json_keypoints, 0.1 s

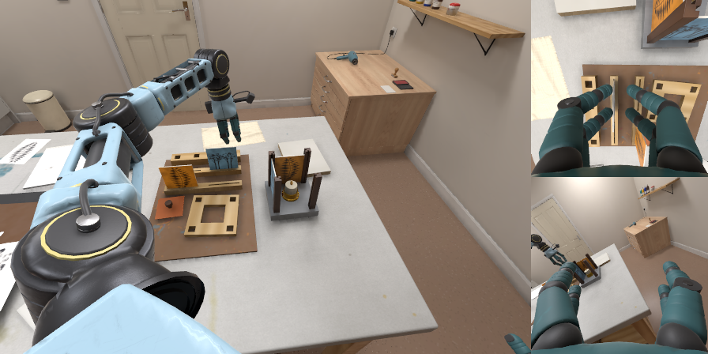R 424 -168 246, 72 68 -16, 57 -70 -43, 112, tips 19 -66 131, 19 66 131, -19 66 131, -19 -66 131. L 486 578 177, 11 -9 -99, -63 -78 1, 17, tips 19 17 131, 19 -17 132, -19 -17 131, -19 16 131. Base. Head 45 45. Camera 109 59 622, 51 50 -70, 70 -71 0
{"right": {"points": [337.9, -249.1, 265.4, 386.4, -121.4, 274.5, 461.4, -213.8, 218.1], "thumb": [18.6, -65.8, 131.2], "index": [18.6, 65.7, 131.2], "middle": [-18.6, 65.7, 131.2], "ring": [-18.6, -65.7, 131.2]}, "left": {"points": [473.8, 589.2, 295.8, 474.7, 563.6, 177.1, 498.2, 592.5, 176.9], "thumb": [18.8, 16.7, 131.2], "index": [18.6, -16.7, 131.5], "middle": [-18.6, -17.3, 131.1], "ring": [-18.6, 16.5, 131.1]}, "base": [0.0, 0.0, 0.000], "head": [0.780, 0.779]}

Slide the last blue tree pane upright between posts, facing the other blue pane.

{"right": {"points": [338.7, -249.1, 264.9, 387.2, -121.5, 274.2, 462.2, -213.8, 217.7]}, "left": {"points": [459.3, 616.2, 269.6, 460.3, 590.8, 150.9, 483.8, 619.6, 150.7], "thumb": [18.8, 16.8, 131.2], "index": [18.6, -16.4, 130.7], "middle": [-18.6, -17.3, 131.0], "ring": [-18.6, 17.0, 131.1]}, "base": [0.0, 0.2, 0.000], "head": [0.779, 0.779]}
